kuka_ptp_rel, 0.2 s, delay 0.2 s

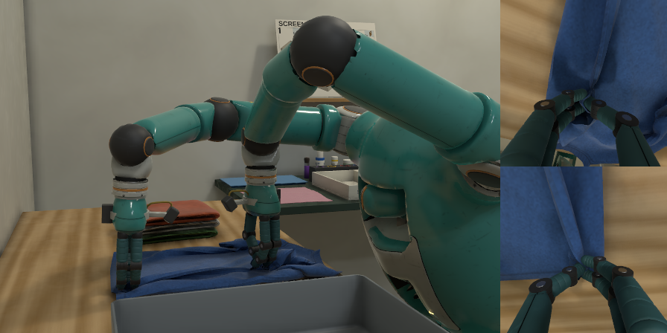R joints 123 33 -88 60 99 -81 -34, 633 -19 26, 6 0 -100, 6 100 1, 0, tips 0 -6 144, 12 4 147, -12 2 147. L joints 146 34 -105 111 -69 60 21, 383 -44 32, 0 0 -100, 26 -97 0, 0, tips 0 8 146, 12 -3 146, -12 -3 148. Torso joints 353. Base. Camera 712 921 357, -30 -94 -14, -95 30 0

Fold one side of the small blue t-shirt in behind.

L: GRIP(8.6)
L: SET_thumb({thumb_x 0.0, thumb_y 36.1, thumb_z 15.4})
L: SET_index({index_x 0.0, index_y -33.1, index_z 10.9})
L: SET_middle({middle_x 0.0, middle_y -35.7, middle_z 11.4})
